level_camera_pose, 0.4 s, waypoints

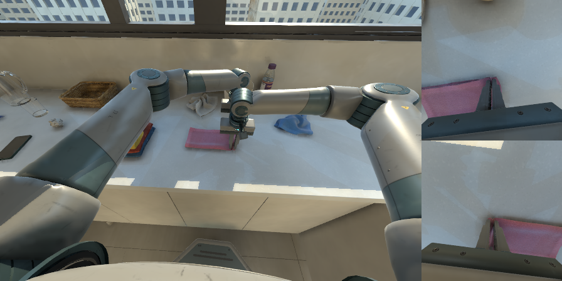R 103 508 428, 2 99 14, -100 0 9, 10. L 110 508 526, -1 99 -14, 100 0 -9, 4. Base. Head 6 48. Camera 527, 0 74 67, 100 0 0
R526627357502599514400500509010 L528627381499599486600500491004 B500500500 E500500

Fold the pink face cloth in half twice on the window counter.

R525626357501599514400500509007 L527627382499599486600500491005
